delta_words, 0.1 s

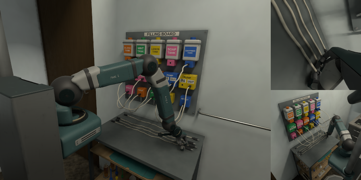R 322 592 770, 35 90 -25, 60 -1 80, 6, tips 18 32 106, 18 62 108, 6 44 74. Base. Camera 591, 1 28 96, 100 -3 0

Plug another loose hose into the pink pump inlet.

R left 1 down 2 near 1 tipaway 0 close 6t500505500i501495500m500500500 B500500500
